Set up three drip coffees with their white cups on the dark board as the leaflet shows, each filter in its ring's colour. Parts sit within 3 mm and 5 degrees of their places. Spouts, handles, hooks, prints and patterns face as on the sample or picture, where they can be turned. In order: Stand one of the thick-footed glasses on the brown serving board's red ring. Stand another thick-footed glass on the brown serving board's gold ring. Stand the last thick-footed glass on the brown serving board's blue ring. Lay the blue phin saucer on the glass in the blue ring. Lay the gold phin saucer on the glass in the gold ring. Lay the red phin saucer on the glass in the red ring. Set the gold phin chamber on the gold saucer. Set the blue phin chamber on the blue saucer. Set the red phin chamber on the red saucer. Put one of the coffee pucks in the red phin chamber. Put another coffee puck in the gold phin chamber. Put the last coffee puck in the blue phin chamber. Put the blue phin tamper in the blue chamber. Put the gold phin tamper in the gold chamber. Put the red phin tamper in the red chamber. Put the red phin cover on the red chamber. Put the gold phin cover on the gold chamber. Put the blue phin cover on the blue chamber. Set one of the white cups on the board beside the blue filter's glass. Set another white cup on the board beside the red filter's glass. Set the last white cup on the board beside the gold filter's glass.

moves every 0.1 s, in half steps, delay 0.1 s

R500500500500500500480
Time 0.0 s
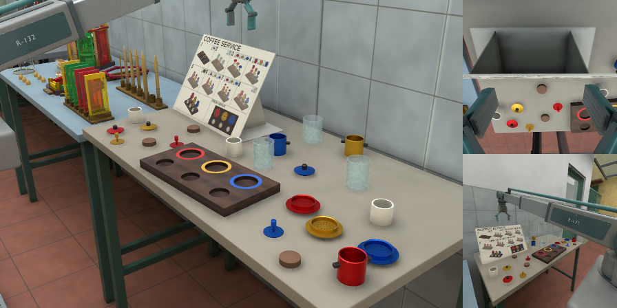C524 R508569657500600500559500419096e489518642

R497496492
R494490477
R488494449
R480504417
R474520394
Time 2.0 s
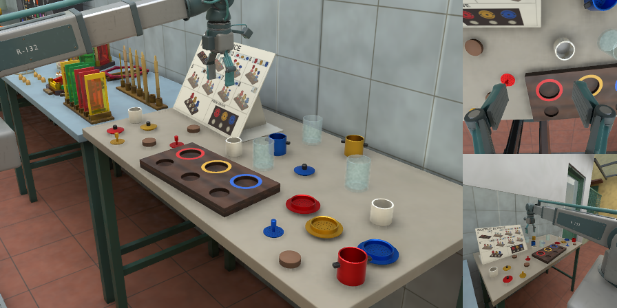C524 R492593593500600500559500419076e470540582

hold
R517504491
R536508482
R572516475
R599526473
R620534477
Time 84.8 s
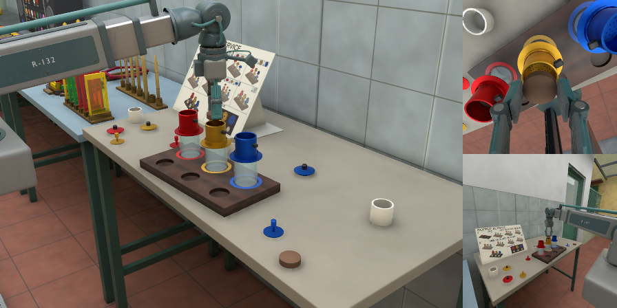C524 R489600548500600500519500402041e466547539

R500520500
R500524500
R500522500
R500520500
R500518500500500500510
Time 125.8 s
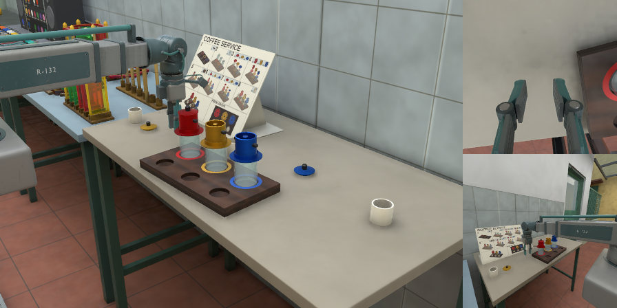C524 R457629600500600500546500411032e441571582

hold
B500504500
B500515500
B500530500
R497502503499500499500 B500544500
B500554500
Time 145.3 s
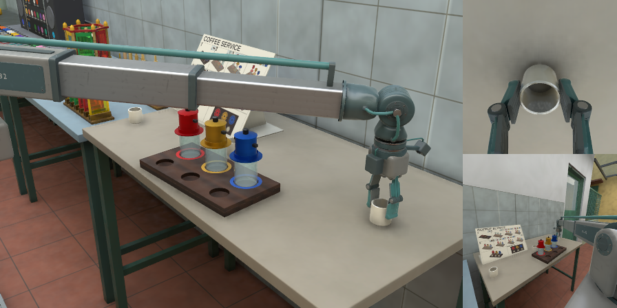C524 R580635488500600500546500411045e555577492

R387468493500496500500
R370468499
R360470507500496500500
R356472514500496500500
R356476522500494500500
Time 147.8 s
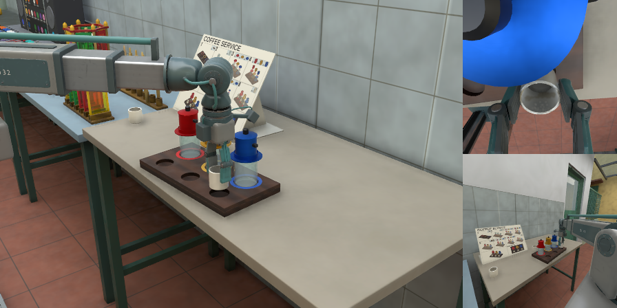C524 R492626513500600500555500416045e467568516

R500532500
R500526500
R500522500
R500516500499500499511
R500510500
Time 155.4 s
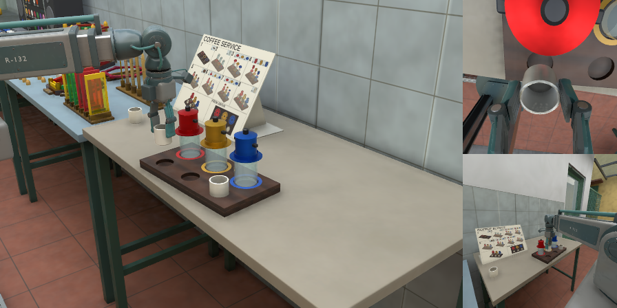C524 R455616557500600500575500433045e430560552

R499544499
R500522500
hold
hold
hold
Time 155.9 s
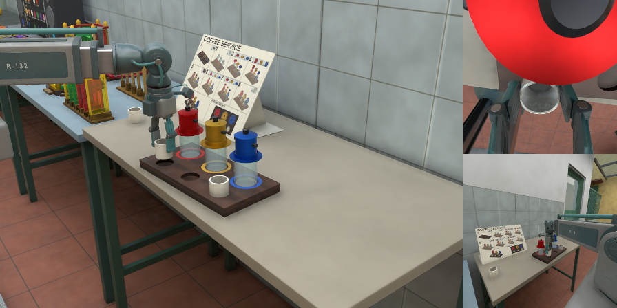C524 R454626556500600500574500433045e430568551

R500512500
R500526500
R500532500
R500530500
R500524500
R500520500499500499511
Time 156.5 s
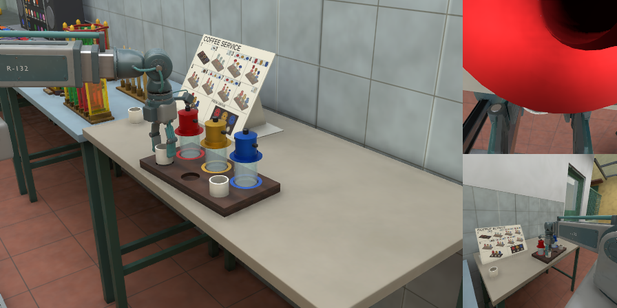C524 R454630556500600500574500433045e430571551

hold
hold
hold
hold
hold
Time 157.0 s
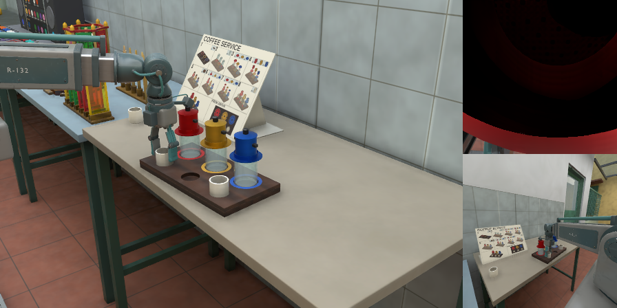C524 R454633556500600499574499433056e430573552

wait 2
R500486500
R499466501
R497434506
R493408519500502500508
R484396543
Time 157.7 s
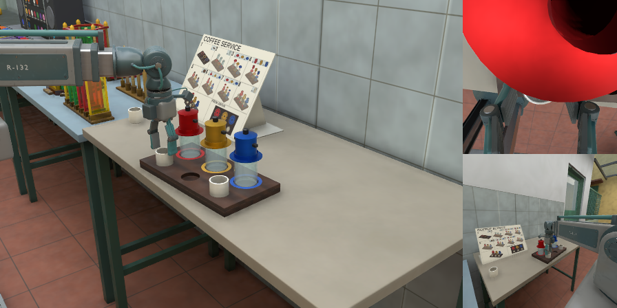C524 R454626557500600499574499433056e430570552

R473398568501504501500
R463418595501504501500
R455440615501506501500
R450466627500506500500
R447484632500506500500
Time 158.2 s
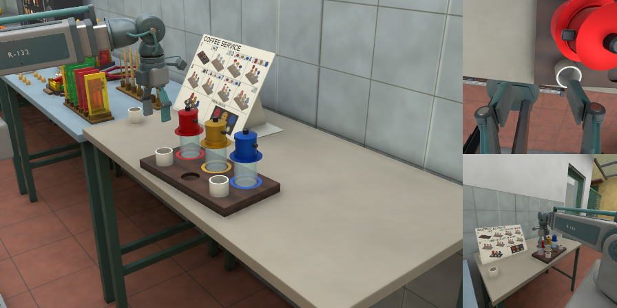C524 R448609573500600500572500431064e426555562

R447500635500506500500
R447512635501506501500
R447520635503506500500
R449528634503506500500
R449532634503506500500
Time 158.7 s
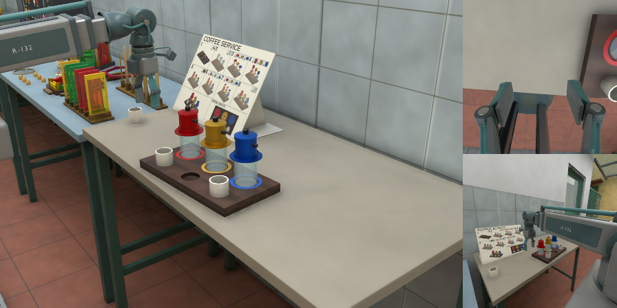C524 R438610600500600499569499428064e418555584

R449536634501506501500
R449538634501506501500
R448540631501506501500
R450540630501506501500
R450542630503506500500
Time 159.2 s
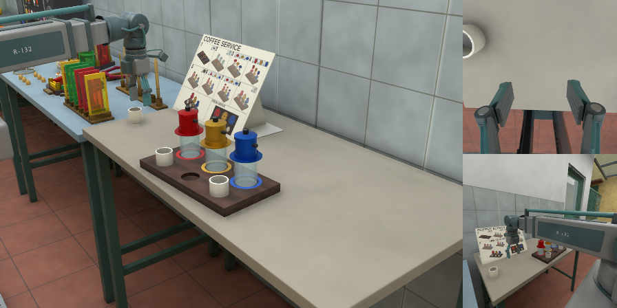C524 R428617626500600499566499425064e411560606

R451542628
R453540621501504501500
R461536598501504501500
R473528571
R484518540
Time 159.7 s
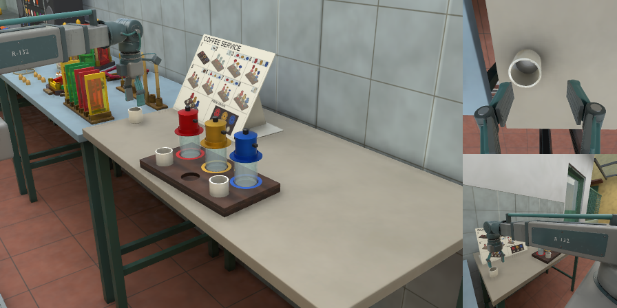C524 R419625650500600500563500423064e404567628

hold
hold
hold
hold
R501514501
R501530501
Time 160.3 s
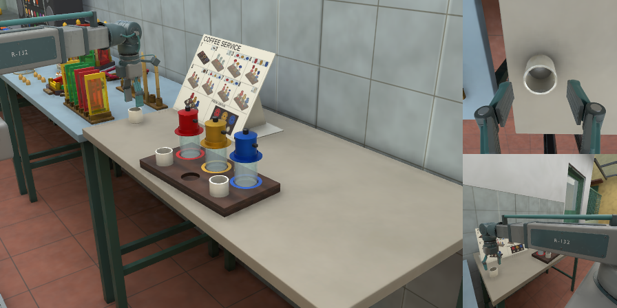C524 R417627653500600500563500422064e403569633

R501542501
R500546500
R500538500
R500528500499500499474
R500518500
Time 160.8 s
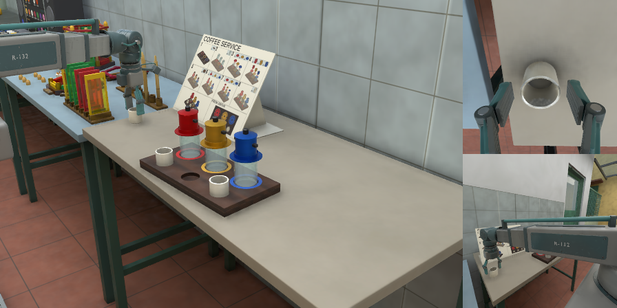C524 R417634653500600500563500422064e403575633

hold
hold
hold
hold
hold
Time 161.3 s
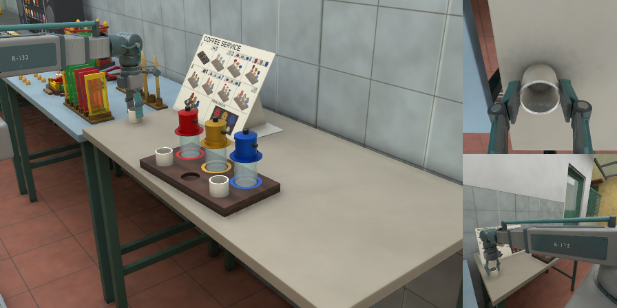C524 R417636653500600500563500422045e403577633

R500500500500500500491
hold
hold
R500488494
R501474484
R506460456
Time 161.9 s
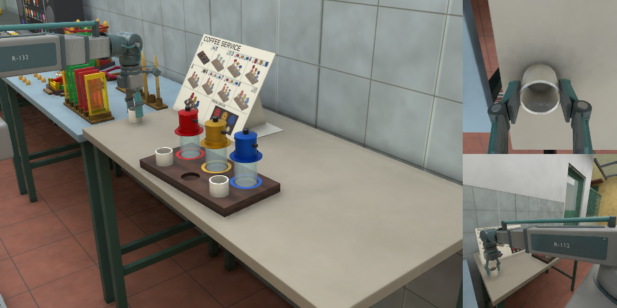C524 R417636653500600500563500422045e403576633

R513452423
R522450394500502500500
R528450376
R536454368500504500500
R540454366
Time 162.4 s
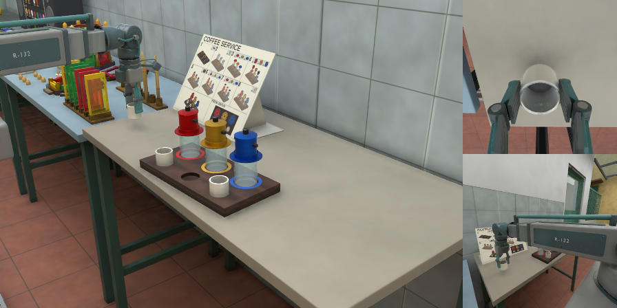C524 R421626636500600500563500422045e404569619

R544456365
R547458365500502500500
R551460366499504501500
R554462366
R556462368499504499500
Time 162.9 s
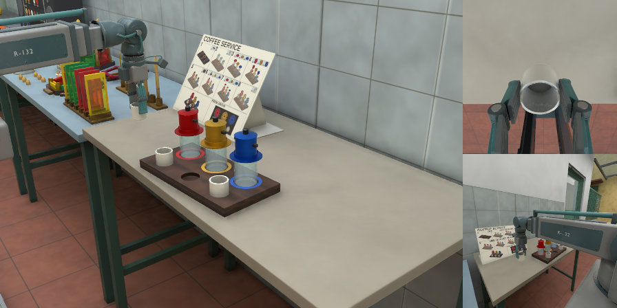C524 R430617609499600501561501421045e410562595

R559464367499504499500
R560466369
R563468369497504500500
R567472370
R570476370499504499500
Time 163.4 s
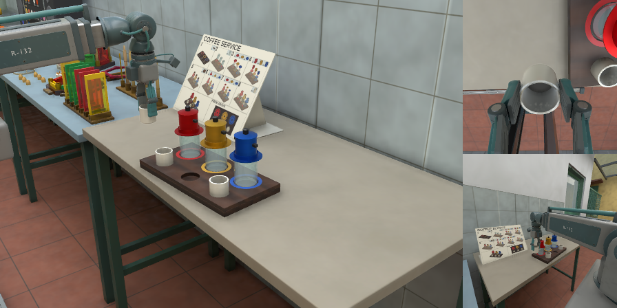C524 R442610582499600501559501419045e418556573

R573482370
R574486371499504499500
R577494371
R580504374
R583522380497504500500
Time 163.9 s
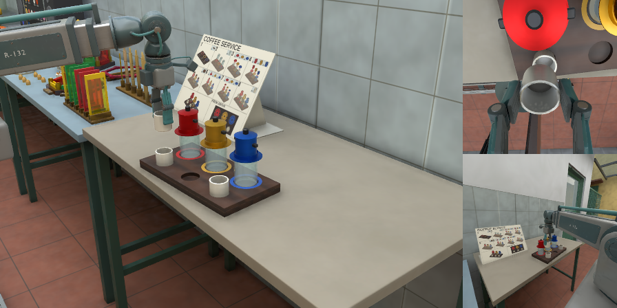C524 R455607559500600501557501418045e431553553

R583540388
R573566407
R561586428500502500500
R542586454
R524572476
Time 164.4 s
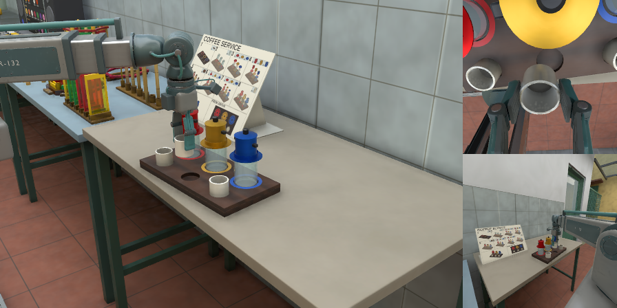C524 R470616538499600500556501417045e445560536

R510546490
hold
hold
hold
hold
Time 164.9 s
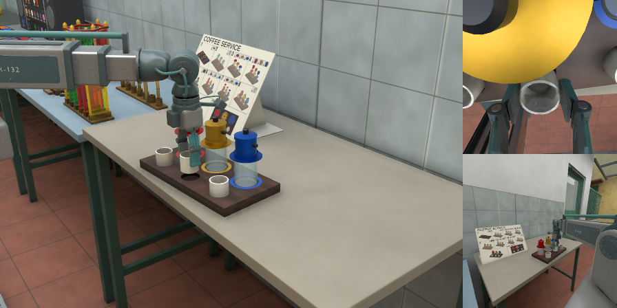C524 R473626535500600500555501417045e448568534

R501514501
R501526501499500499500
R501532501
R500528500
R500524500
R500520500500500500511
